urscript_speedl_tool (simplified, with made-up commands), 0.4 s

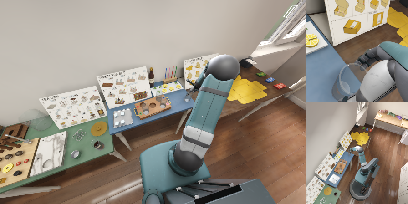R 337 685 624, -30 95 7, 72 18 67, 74, tips 15 2 124, 21 91 126, 4 91 125. Base. Head -13 53. Camera 798, 0 80 61, 100 0 0

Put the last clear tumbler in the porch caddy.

speedl(in_tool([-0.001, 0.003, 0.003, 0.00, 0.00, 0.00]), a=5)
rq_move(80)
set_thumb([0.000, 0.012, 0.000])
set_index([0.000, -0.008, 0.000])
set_middle([0.000, -0.013, 0.000])
set_base([0.000, 0.000, 0.000])
set_head([0.00, 0.00])
